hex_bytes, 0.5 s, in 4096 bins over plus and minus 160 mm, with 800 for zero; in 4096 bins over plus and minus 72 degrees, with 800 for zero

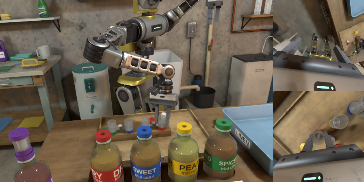R 83 458 759, -11 95 -28, -93 0 36, 35. L 403 102 1156, 0 100 0, -57 0 -82, 110. Base. Camera 529, -2 38 92, 100 5 0

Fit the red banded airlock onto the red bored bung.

91B81D5F3800800800D20800800800800800800000800800800
